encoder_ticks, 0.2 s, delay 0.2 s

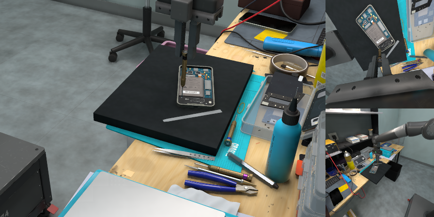R joints 2 53 10 60 -9 68 -81, 789 34 133, -1 0 -100, 100 -3 -1, 13. Camera 1056 -688 532, -32 76 -57, 91 42 4
2076,2648,2164,2735,1951,2820,1124,13

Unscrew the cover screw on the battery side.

2137,2658,2287,2742,1846,2827,553,11
